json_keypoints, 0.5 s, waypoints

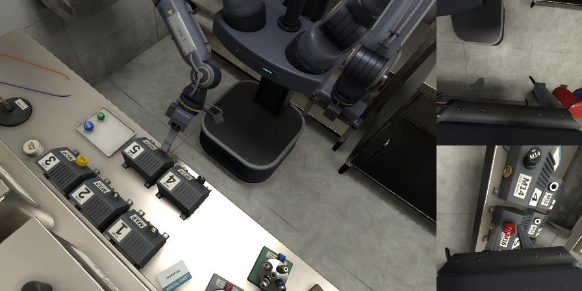R 621 17 81, 71 0 -71, 65 38 65, 34. L 316 325 164, 0 0 -100, 0 100 0, 110. Camera 893 351 840, -42 -26 -87, -64 77 8
{"right": {"points": [536.2, 16.6, 165.9, 603.3, 6.3, 63.3, 638.9, 26.8, 98.9]}, "left": {"points": [316.0, 325.0, 284.4, 315.8, 390.0, 164.4, 315.8, 260.0, 164.4]}}

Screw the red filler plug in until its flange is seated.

{"right": {"points": [537.5, 18.2, 163.6, 619.1, -8.8, 75.5, 626.3, 44.6, 82.6]}, "left": {"points": [316.9, 325.2, 283.7, 316.7, 390.5, 163.8, 316.7, 260.5, 163.6]}}
